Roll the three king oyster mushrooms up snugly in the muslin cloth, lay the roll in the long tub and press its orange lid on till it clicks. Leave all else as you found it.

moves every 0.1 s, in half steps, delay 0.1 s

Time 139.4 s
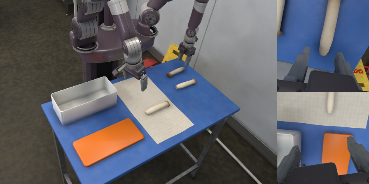C543 R516690460516597518575500434094e475587488 L595736568500600500437500578049e587609568

L467534484500498500500
L468538487500498500497
L474536490500498500500
L485532494500500500497
L493528496
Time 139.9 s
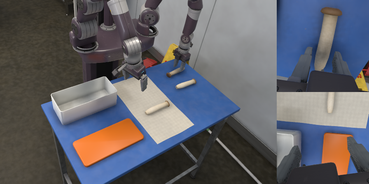C543 R516690459516597518575500434094e475587488 L589745565500600500436500577043e580618565

L494522499500500500497
L496512499
L498504502
hold
hold
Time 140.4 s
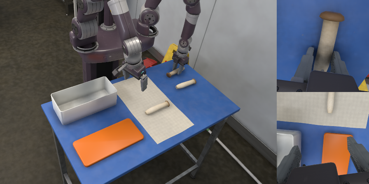C543 R516690459516597518575500434094e475587488 L588750564499600500436499577037e579624565

L498498500500500500497
L498498500500500500496
L498498500500500500497
hold
L498498502500500500497
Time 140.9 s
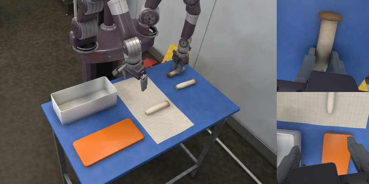C543 R516690459516597518575500434094e475587488 L588750564499600500436499577031e579624564

hold
hold
L497492497
L495482495500500498497
L494468490500500498496
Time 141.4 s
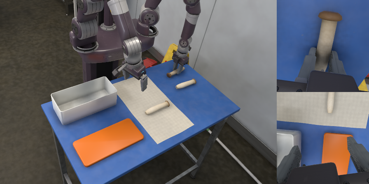C543 R516690459516597518575500434094e475587488 L588750564499600500436499577029e579623564

L491458488500500500508
L491454486
L491456486
L492466490
L495480495
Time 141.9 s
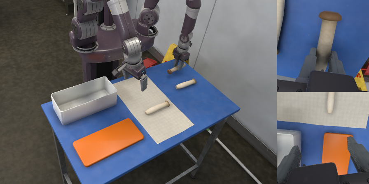C543 R516690459516597518575500434094e475587488 L587739560500600501436500577027e576613561

L497490497
hold
hold
hold
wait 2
L493494484
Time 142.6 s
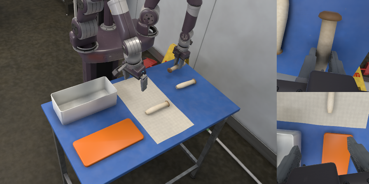C543 R516690459516597518575500434094e475587488 L586737559500600501436499577028e576610561

L486490462
L477486431500502500500
L464484406498504500500
L459488390498506500500
L457494383498506502500
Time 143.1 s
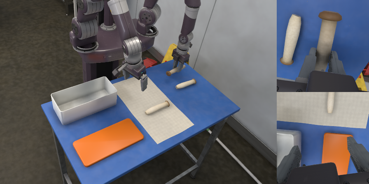C543 R516690460515597518575500434094e475587488 L582734545500600501437499578028e570607549

Re500500502 L457500383498506502500e492498391
Re500502500 L457504383e488502389
L455504383503504505500e469508401
L455500383510506509500e457516418
L454500385515504514500e461528428
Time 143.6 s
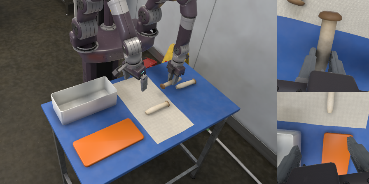C543 R516690459515597518575500434094e475587488 L571733513499600503441497581028e563607523

L454500387521502517500e471544430
L455502389522502519500e477556431
L458508394520502519500e482568434
L465520410515502514500e486570444
L473530430508502508500e490568453
